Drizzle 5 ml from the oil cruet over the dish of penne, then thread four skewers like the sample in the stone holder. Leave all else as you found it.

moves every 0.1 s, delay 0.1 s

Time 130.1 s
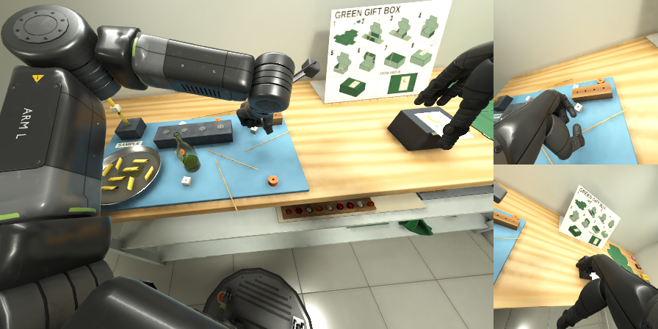C552 R579546310500600500533500594096t515488623i521606624m504606625r487607622l472604602e627527240 L510580349518598511549500413006t517468606i518438608m506456573r491461564l479460558e436520320 E520543

hold
Lt500501501i499499502m500500501
Lt501507509i499490511m499499510
Lt501520517i499475517m498488534r500499501
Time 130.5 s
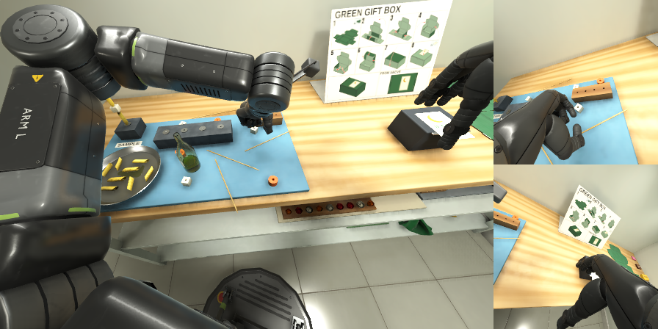C552 R579546310500600500533500594096t515488623i521606624m504606625r487607622l472604602e627527240 L510580349518598511549500413007t517468607i518437610m506456574r490460565l478460559e436520320 E520543

Lt499536516i502464513m497460547
Lt500536508i505469505m500446539
Lt498523501i506485500m502452518
Lt498510498i505494499m503473503
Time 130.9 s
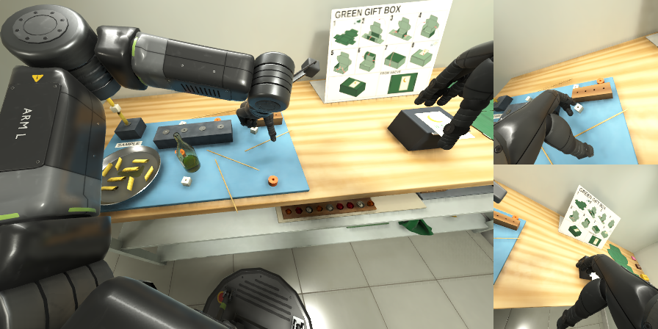C552 R579546310500600500533500594096t515488623i521606624m504606625r487607622l472604602e627527240 L510580349518598511549500413087t518507625i520397625m504412626r491460566l478460559e436520320 E520543

Lm501488499
hold
Lt499500500i500501500m500499499
L494493497500502498500t499494501i500507500m500506499
